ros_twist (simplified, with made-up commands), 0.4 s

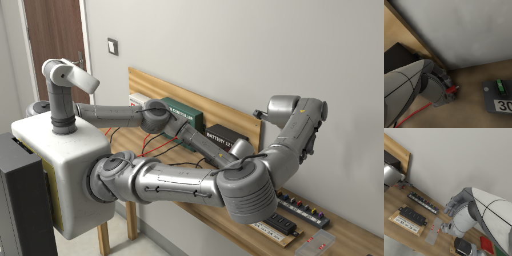R 545 -447 1199, 0 0 -100, 100 0 0, 25, tips 15 30 134, 26 71 135, 7 71 135, -11 44 71. L 755 -137 877, 6 -3 -100, -86 -50 -3, 16, tips 16 -34 134, 25 -66 135, 6 -66 135, -11 -43 71. Base. Camera -428 -1021 1859, 62 64 -45, 72 -69 1

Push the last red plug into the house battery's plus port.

right_twist: {linear: {x: 0.000, y: 0.000, z: 0.000}, angular: {x: 0.00, y: 0.00, z: 0.00}}
right_gripper: {position: 0.025}
right_thumb: {thumb_x: 0.000, thumb_y: 0.000, thumb_z: 0.000}
right_index: {index_x: 0.000, index_y: 0.000, index_z: 0.000}
right_middle: {middle_x: 0.000, middle_y: 0.000, middle_z: 0.000}
right_ring: {ring_x: 0.000, ring_y: 0.000, ring_z: 0.000}
left_twist: {linear: {x: -0.001, y: 0.001, z: 0.000}, angular: {x: 0.00, y: 0.00, z: 0.00}}
left_gripper: {position: 0.000}
left_thumb: {thumb_x: 0.001, thumb_y: -0.023, thumb_z: -0.009}
left_index: {index_x: -0.002, index_y: 0.012, index_z: -0.004}
left_middle: {middle_x: 0.000, middle_y: 0.013, middle_z: -0.006}
left_ring: {ring_x: 0.000, ring_y: 0.000, ring_z: 0.000}
cmd_vel: {linear: {x: 0.000, y: 0.000}, angular: {z: 0.000}}
